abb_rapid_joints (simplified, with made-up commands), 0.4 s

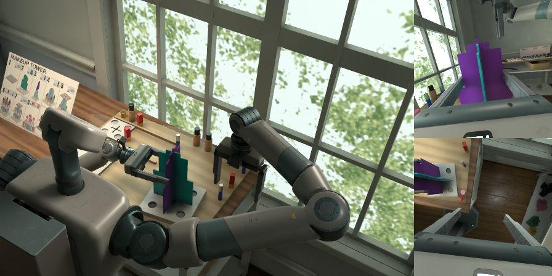R joints 122 60 -96 127 -64 97 -111, 432 -295 325, 0 0 -100, 0 -100 0, 128. L joints 21 31 -30 117 104 -45 -53, 516 -6 181, 15 -99 1, -99 -15 1, 111. Torso joints 646. Base. Camera -521 -687 1372, 68 36 -64, 50 -86 5
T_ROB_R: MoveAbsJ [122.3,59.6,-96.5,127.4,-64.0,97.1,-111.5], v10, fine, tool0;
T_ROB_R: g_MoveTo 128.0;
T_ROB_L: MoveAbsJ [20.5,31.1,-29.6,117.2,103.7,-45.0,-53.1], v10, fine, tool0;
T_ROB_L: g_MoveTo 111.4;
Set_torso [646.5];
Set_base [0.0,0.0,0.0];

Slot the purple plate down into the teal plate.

T_ROB_L: MoveAbsJ [19.9,30.8,-29.4,117.0,104.0,-45.1,-54.5], v10, fine, tool0;
T_ROB_L: g_MoveTo 100.0;
Set_base [-0.2,-0.1,0.0];
